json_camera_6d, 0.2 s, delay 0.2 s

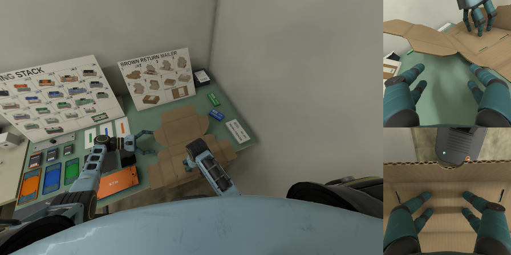R 20 196 712, 0 51 86, -94 29 -17, 57, tips 18 -37 131, 19 36 131, -19 37 131, -19 -36 131. L -214 78 729, 90 0 44, 4 100 -8, 82, tips 18 49 131, 19 -49 131, -19 -49 131, -19 50 132. Base. Head -7 59. Camera 1578, 0 -52 -86
{"right": {"position": [0.020, 0.196, 0.712], "rotation": [0.336, 0.807, -0.485, -0.942, 0.290, -0.171], "gripper": 0.057, "thumb": [0.018, -0.037, 0.131], "index": [0.019, 0.036, 0.131], "middle": [-0.019, 0.037, 0.131], "ring": [-0.019, -0.036, 0.131]}, "left": {"position": [-0.214, 0.078, 0.729], "rotation": [0.442, -0.085, -0.893, 0.037, 0.996, -0.076], "gripper": 0.082, "thumb": [0.018, 0.049, 0.131], "index": [0.019, -0.049, 0.131], "middle": [-0.019, -0.049, 0.131], "ring": [-0.019, 0.050, 0.132]}, "base": [0.000, 0.000, 0.000], "head": [-0.119, 1.030]}

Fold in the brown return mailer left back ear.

{"right": {"position": [0.020, 0.199, 0.717], "rotation": [0.337, 0.807, -0.485, -0.942, 0.288, -0.174], "gripper": 0.058, "thumb": [0.019, -0.037, 0.131], "index": [0.019, 0.037, 0.131], "middle": [-0.019, 0.042, 0.132], "ring": [-0.019, -0.034, 0.131]}, "left": {"position": [-0.222, 0.111, 0.690], "rotation": [0.861, 0.028, -0.508, -0.177, 0.952, -0.248], "gripper": 0.080, "thumb": [0.018, 0.048, 0.131], "index": [0.019, -0.048, 0.131], "middle": [-0.019, -0.048, 0.131], "ring": [-0.019, 0.048, 0.132]}, "base": [0.000, 0.000, 0.000], "head": [-0.119, 1.029]}
